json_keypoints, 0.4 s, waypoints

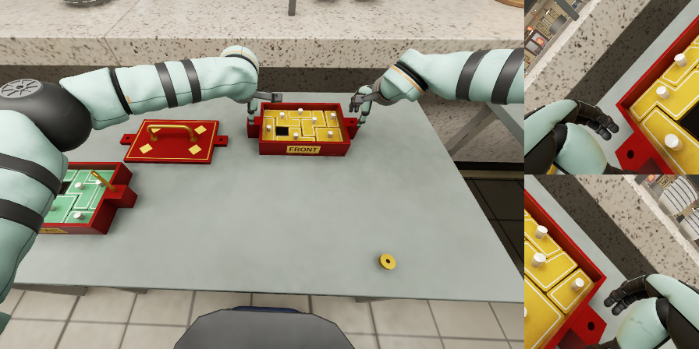R 674 -239 76, 0 0 -100, 100 1 0, 47, tips 13 10 105, 20 69 106, 5 70 106. L 672 53 76, 0 0 -100, -100 -1 0, 48, tips 13 -9 105, 20 -69 106, 5 -70 105. Base. Camera 203 3 473, 56 3 -83, 4 -100 -1
{"right": {"points": [673.1, -239.0, 195.8, 639.9, -239.2, 75.6, 707.2, -238.4, 75.9], "thumb": [12.6, 9.5, 104.6], "index": [20.5, 69.3, 105.7], "middle": [5.0, 69.5, 105.8]}, "left": {"points": [671.9, 53.5, 196.3, 638.1, 53.2, 76.2, 706.0, 53.6, 76.3], "thumb": [12.7, -9.0, 104.6], "index": [19.8, -69.1, 105.5], "middle": [5.2, -69.9, 105.5]}, "base": [0.0, 0.0, 0.000]}

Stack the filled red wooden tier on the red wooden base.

{"right": {"points": [672.5, -236.8, 195.9, 639.2, -237.0, 75.8, 706.5, -236.2, 76.0], "thumb": [12.7, 9.3, 104.6], "index": [20.5, 69.6, 105.8], "middle": [4.9, 69.6, 105.7]}, "left": {"points": [671.5, 55.1, 195.9, 637.6, 54.8, 75.9, 705.7, 55.3, 76.0], "thumb": [12.6, -8.9, 104.6], "index": [19.8, -69.3, 105.5], "middle": [5.2, -70.0, 105.4]}}
